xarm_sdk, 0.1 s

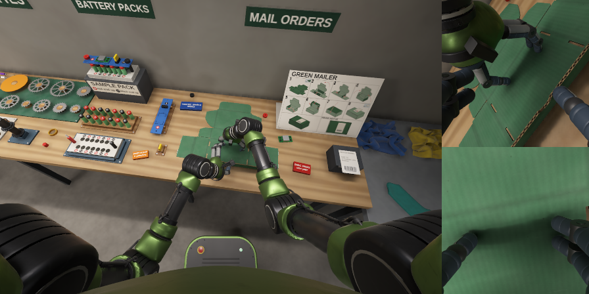R 598 -58 21, 13 -6 -99, -25 -97 2, 78, tips 0 -49 146, 12 45 147, -12 46 148. L 497 -19 105, 77 -33 -54, -63 -39 -67, 82, tips 0 49 145, 12 -50 147, -12 -50 147. Base. Head 0 60. Camera 100 0 877, 50 0 -87, 0 -100 0
right.set_servo_cartesian([598.0, -58.3, 21.2, 178.6, -8.2, -14.6])
right.set_gripper_position(524)
right.move_thumb(0.0, -49.3, 145.8)
right.move_index(11.5, 45.1, 146.9)
right.move_middle(-11.5, 46.1, 147.5)
left.set_servo_cartesian([497.2, -18.8, 105.1, -129.2, -30.5, -90.3])
left.set_gripper_position(553)
left.move_thumb(0.0, 48.8, 145.4)
left.move_index(11.5, -50.3, 146.7)
left.move_middle(-11.5, -50.3, 146.7)
base.move(0.0, 0.0, 0.0)
head.move(0.0, 60.1)

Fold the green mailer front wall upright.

right.set_servo_cartesian([596.4, -58.5, 18.5, 178.9, -8.3, -14.6])
right.set_gripper_position(512)
right.move_thumb(0.0, -47.7, 146.0)
right.move_index(11.5, 45.8, 146.9)
right.move_middle(-11.5, 45.6, 147.7)
left.set_servo_cartesian([497.0, -19.1, 104.5, -129.0, -30.4, -90.5])
left.set_gripper_position(546)
left.move_thumb(0.0, 47.8, 146.4)
left.move_index(11.5, -50.0, 146.9)
left.move_middle(-11.5, -50.0, 146.9)
